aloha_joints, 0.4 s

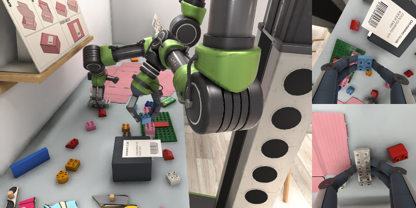R joints -13 6 72 -41 -81 -78, 502 -200 773, 5 0 -100, -17 99 -1, 27, tips 0 -23 145, 12 21 146, -12 21 146. L joints -67 -15 110 -40 -104 -81, 248 7 867, 0 0 -100, 78 63 0, 28, tips 0 24 145, 12 -21 146, -12 -21 146. Torso joints 729. Base. Camera 103 622 1281, 15 -85 -50, -98 -20 3
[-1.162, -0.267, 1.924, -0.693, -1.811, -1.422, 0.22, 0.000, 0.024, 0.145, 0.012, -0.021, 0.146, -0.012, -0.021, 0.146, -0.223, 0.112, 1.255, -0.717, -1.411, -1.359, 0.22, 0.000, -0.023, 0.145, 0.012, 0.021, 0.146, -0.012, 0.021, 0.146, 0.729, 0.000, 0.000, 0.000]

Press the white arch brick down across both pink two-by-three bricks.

[-1.258, -0.253, 1.892, -0.700, -1.623, -1.607, 0.09, 0.000, -0.005, 0.132, 0.012, 0.001, 0.137, -0.012, 0.002, 0.137, -0.223, 0.112, 1.255, -0.717, -1.411, -1.359, 0.09, 0.000, -0.016, 0.142, 0.012, 0.015, 0.144, -0.012, 0.015, 0.144, 0.729, 0.000, 0.000, 0.000]
